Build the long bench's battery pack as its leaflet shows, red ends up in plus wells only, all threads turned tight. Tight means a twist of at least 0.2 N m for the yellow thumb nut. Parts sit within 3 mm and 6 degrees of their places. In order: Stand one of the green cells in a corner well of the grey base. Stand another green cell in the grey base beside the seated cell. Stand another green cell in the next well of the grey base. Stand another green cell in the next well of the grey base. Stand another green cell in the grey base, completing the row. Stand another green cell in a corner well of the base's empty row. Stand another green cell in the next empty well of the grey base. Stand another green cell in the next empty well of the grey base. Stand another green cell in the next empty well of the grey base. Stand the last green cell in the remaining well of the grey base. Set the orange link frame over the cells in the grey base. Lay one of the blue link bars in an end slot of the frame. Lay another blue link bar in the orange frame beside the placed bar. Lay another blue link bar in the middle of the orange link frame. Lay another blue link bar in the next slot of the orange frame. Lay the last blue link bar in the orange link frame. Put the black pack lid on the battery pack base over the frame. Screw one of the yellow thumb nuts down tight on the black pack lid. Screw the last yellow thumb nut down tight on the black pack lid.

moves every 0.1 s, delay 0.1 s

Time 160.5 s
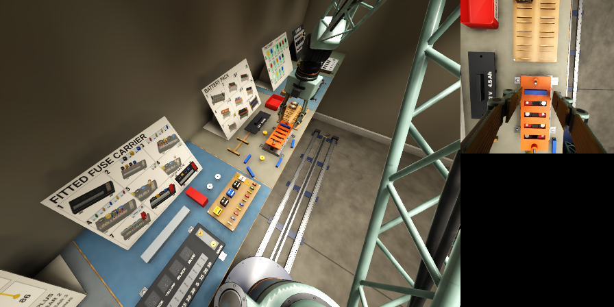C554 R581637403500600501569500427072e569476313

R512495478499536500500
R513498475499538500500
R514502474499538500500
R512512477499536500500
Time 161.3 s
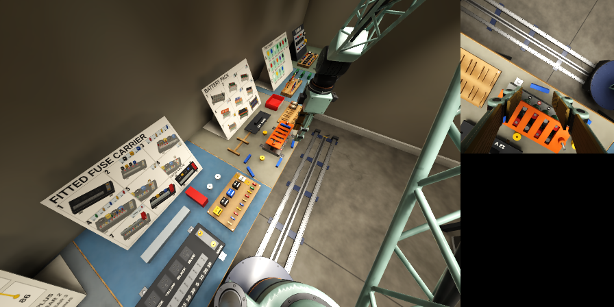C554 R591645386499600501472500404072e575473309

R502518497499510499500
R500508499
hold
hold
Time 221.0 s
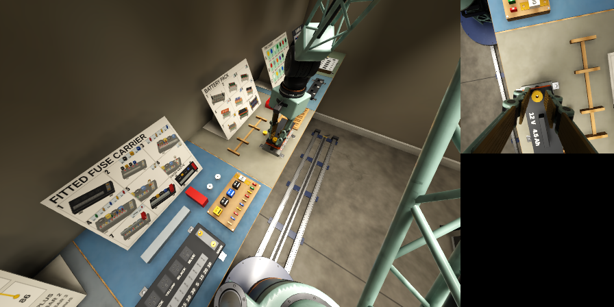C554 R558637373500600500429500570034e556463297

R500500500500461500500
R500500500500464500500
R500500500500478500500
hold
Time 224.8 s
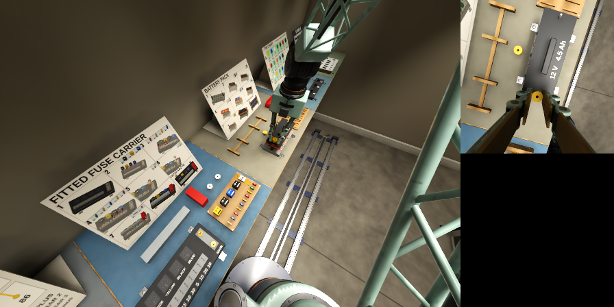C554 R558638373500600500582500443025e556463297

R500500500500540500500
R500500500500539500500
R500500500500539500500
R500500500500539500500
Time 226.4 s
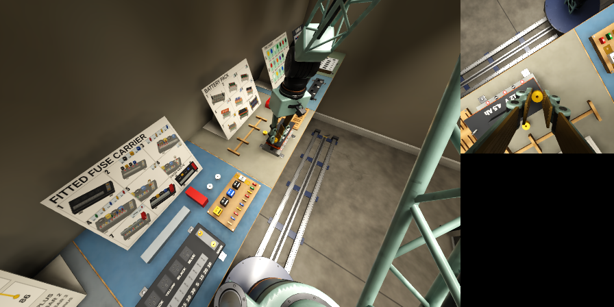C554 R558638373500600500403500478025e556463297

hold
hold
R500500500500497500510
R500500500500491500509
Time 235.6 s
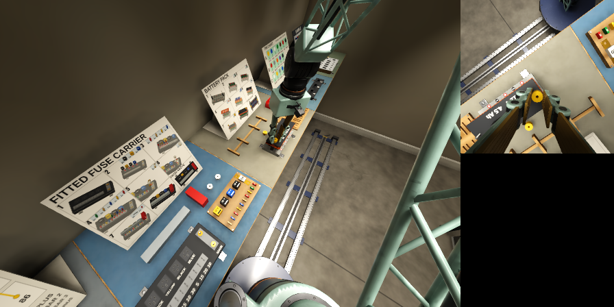C554 R558638373500600500403500478024e556463297

R500500500500479500500
R500500500500467500500
R500500500500462500500
R500500500500462500500
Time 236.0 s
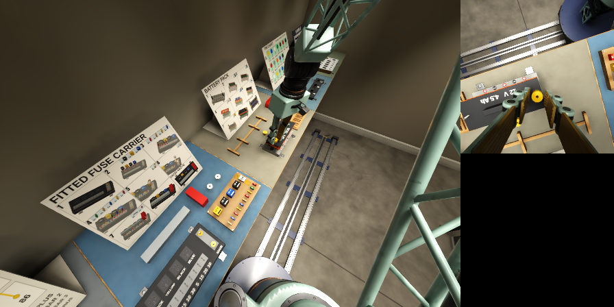C554 R558638373500600500421500438035e556463297

R500500500500462500500
R500500500500461500500
R500500500500462500500
R500500500500462500500
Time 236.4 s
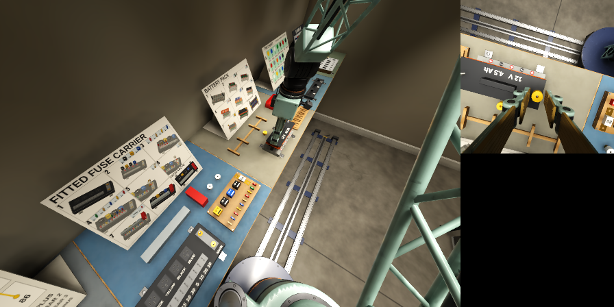C554 R558638373500600500469500405035e556463297

R500500500500462500500
R500500500500462500500
R500500500500462500500
R500500500500462500500
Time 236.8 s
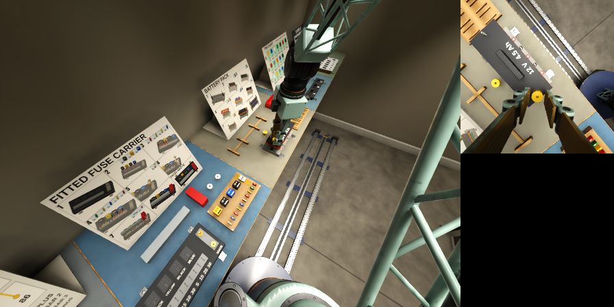C554 R558638373500600500527500404035e556463297

R500500500499462500500
R500500500499462500500
R500500500500462500500
R500500500500461500500
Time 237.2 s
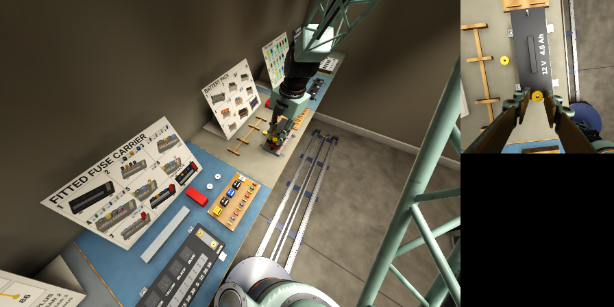C554 R558638373500600500576500435035e556463297

R500500500500461500500
R500501500500462500500
R500500500500462500500
R500500500500462500500
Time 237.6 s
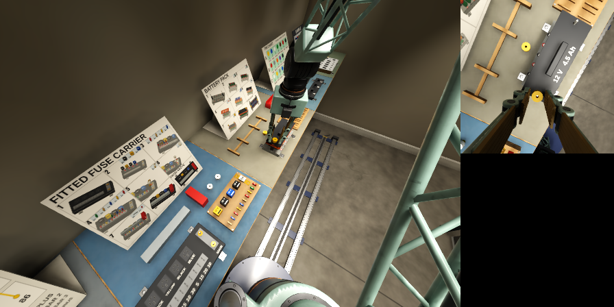C554 R558638373500600500599500489035e556463297

R500500500500462500500
R500500500500462500500
R500500500500462500500
R500500500500462500500
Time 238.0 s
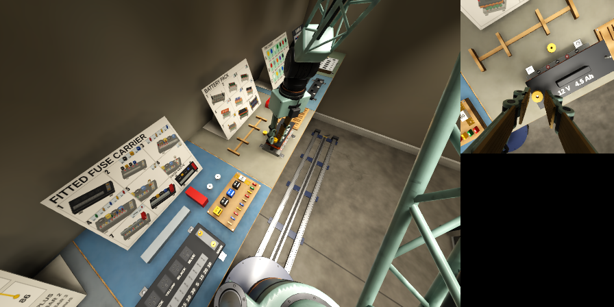C554 R558638373500600500589500546035e556463297

R500500500500461500500
R500500500500461500500
R500500500500462500500
R500500500500462500500
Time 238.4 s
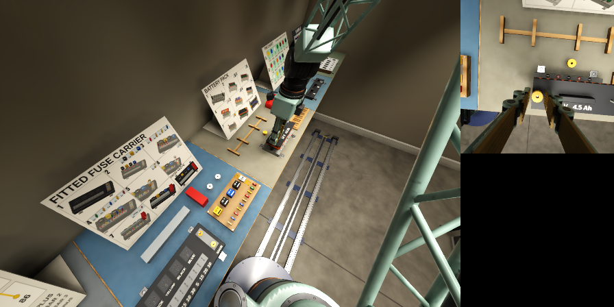C554 R558638373500600500548500588035e556463297

R500500500500462500500
R500500500500462500500
R500500500500462500500
R500500500500465500500
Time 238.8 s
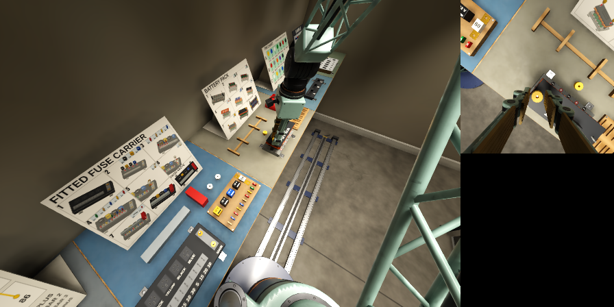C554 R558638373500600500491500600035e556463297

R500500500500478500500
hold
hold
hold
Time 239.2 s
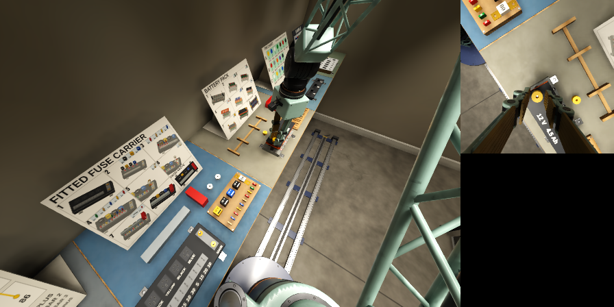C554 R558638373500600500472500596035e556463297

R500500500500503500479
R500500500500509500500
R500500500500521500500
R500500500500532500500
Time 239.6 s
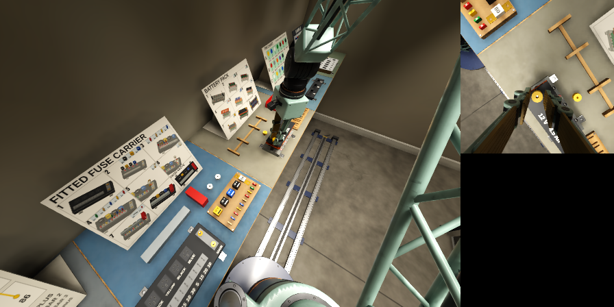C554 R558638373500600500488500599025e556463297

R500500500500537500500
R500500500500538500500
R500500500500539500500
R500500500500538500500
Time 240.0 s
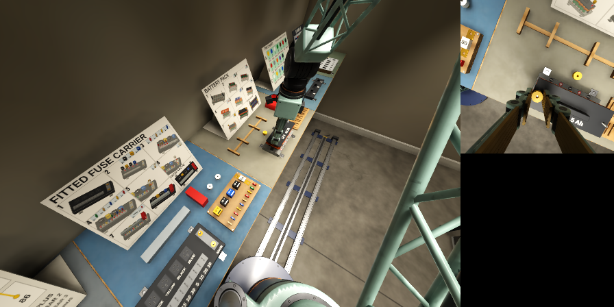C554 R558638373500600500544500590025e556463297

R500500500500538500500
R500500500500538500500
R500500500500538500500
R500500500500538500500
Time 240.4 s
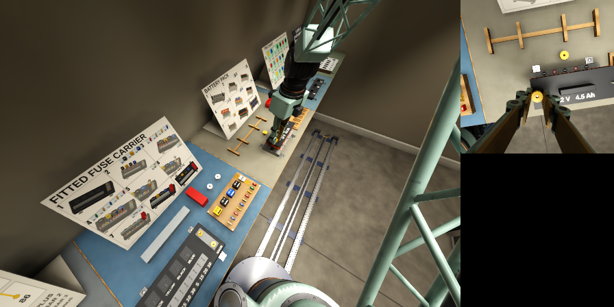C554 R558638373500600500587500550025e556463297

R500500500500538500500
R500500500500538500500
R500500499500538500500
R500500499500538500500
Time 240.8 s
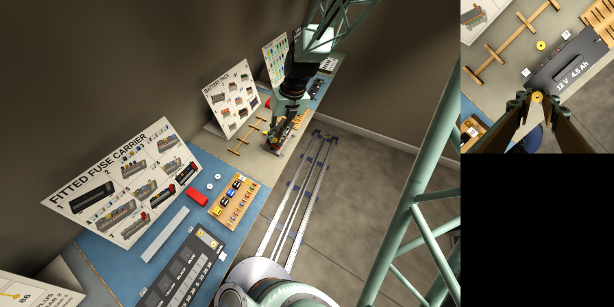C554 R558638373500600500600500494025e556463297

R500500499500538500500
R500500500500538500500
R500500500500538500500
R500500500500538500500
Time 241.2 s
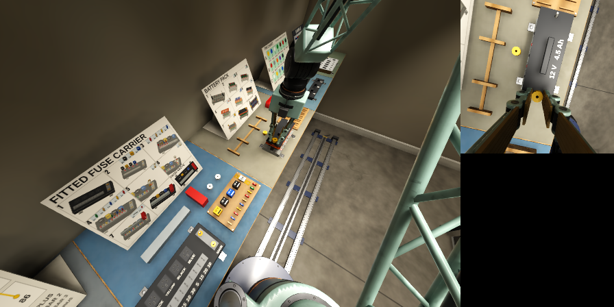C554 R558638373500600500580500440025e556463297

R500500500500538500500
R500500500500538500500
R500500500500539500500
R500500500500536500500
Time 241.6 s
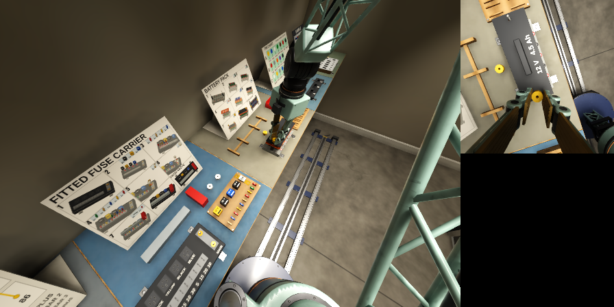C554 R558638373500600500533500406024e556463297

R500500500500522500500
hold
hold
R500500500500500500500
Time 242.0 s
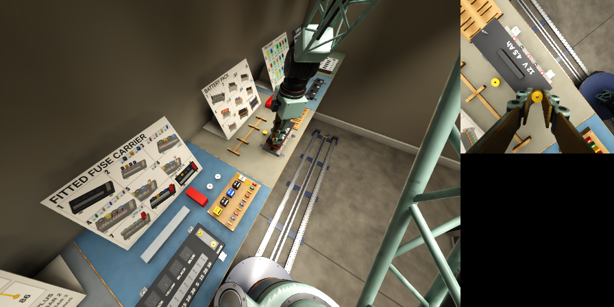C554 R558638373500600500515500401023e556463297

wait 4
R500500500500515500500
R500500500500528500500
R500500500500528500500
R500500500500521500500
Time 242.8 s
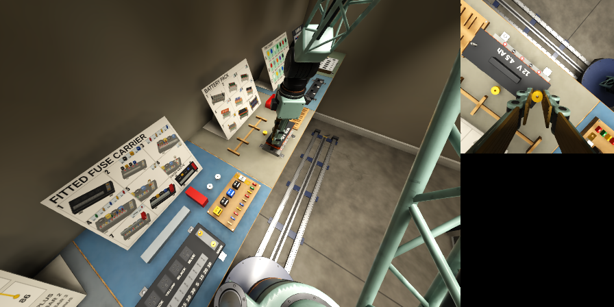C554 R558638373500600500486500401024e556463297

R500500500500512500500
hold
hold
R500500500500516500500
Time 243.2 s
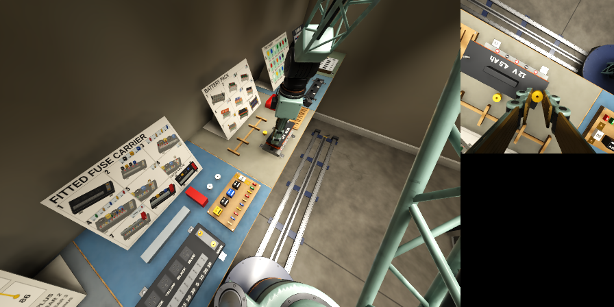C554 R558638373500600500477500403024e556463297

R500500500500530500500
R500500500500531500500
R500500500500525500500
R500500500500514500500
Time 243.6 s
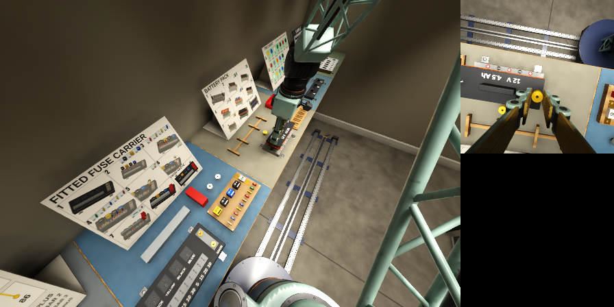C554 R558638373500600500439500421025e556463297

R500500500500505500500
hold
hold
R500500500500500500512
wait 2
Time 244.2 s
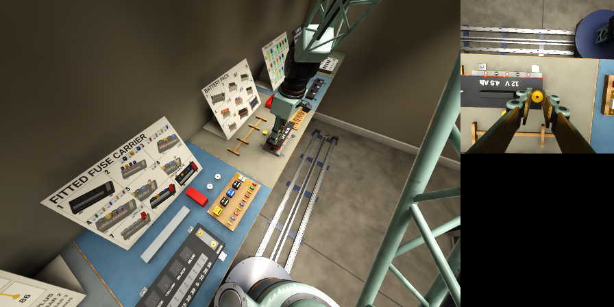C554 R558638373500600500436500423024e556463297

hold
hold
hold
R500498500500499500500
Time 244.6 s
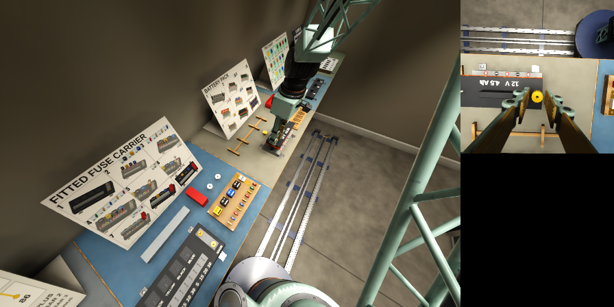C554 R558638373500600500436500423036e556463297

R500489501500494500500
R500480502500489500500
R499482504500481500500
R499491508500474500500
